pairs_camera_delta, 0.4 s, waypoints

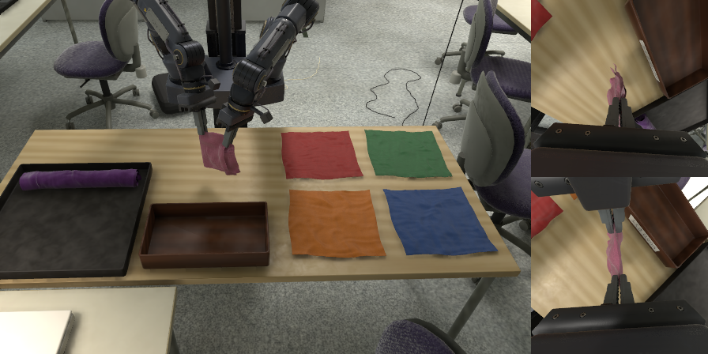R -191 -141 1254, 11 91 41, -56 39 -73, 4. L -111 -102 1213, -31 71 63, -57 39 -72, 3. Base. Camera 927, 1 -74 -67

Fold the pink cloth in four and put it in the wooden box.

R: position x=-7 y=+9 z=-15 rotation rx=-3.5 ry=-13.1 rz=-9.5 grip=+2 | L: position x=+7 y=-7 z=+4 rotation rx=-3.1 ry=-13.2 rz=-9.4 grip=-1 | base forward=+0 left=+0 turn_left=+0.0
